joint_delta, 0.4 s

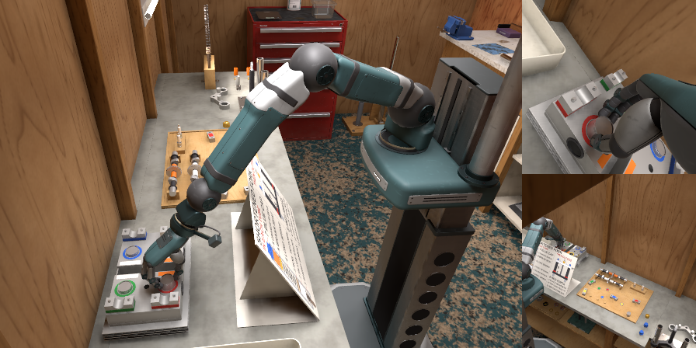R joints -20 59 82 2 0, 687 250 104, 0 0 -100, 94 35 0, 25, tips 16 25 124, 24 65 125, 7 66 125. Torso joints 759. Base. Camera 533 873 846, -8 -81 -58, -100 9 2

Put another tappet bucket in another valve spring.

R500512495493500503t500498500i500502500m500502500 B500500500
